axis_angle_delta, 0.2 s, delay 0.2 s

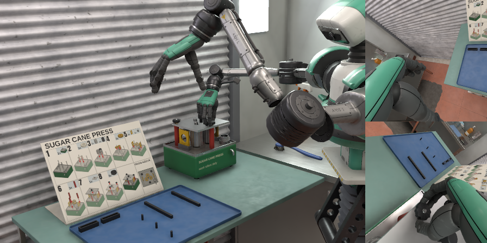R 443 -532 228, 1 -1 -100, 39 92 0, 30, tips 15 24 124, 24 69 125, 6 69 125, -10 40 66, -21 39 59. L 504 207 526, 0 0 -100, -100 0 0, 96, tips 15 12 123, 21 -106 124, 4 -106 125, -13 -107 122, -28 -104 102. Base. Camera 403 1315 739, 8 -96 -26, -100 -8 -4

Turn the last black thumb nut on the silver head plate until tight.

right position: 0.1 0.1 0.0; rotation: 0.00 0.05 1.00 9.3; gripper: 2.6; thumb: 0.0 0.0 0.0; index: 0.0 0.2 0.0; middle: 0.0 -0.5 0.0; ring: 0.0 0.0 0.0; little: 0.0 0.0 0.0
left position: 0.0 0.1 0.0; rotation: -0.37 0.93 -0.08 0.1
base: 0.0 0.0 0.0
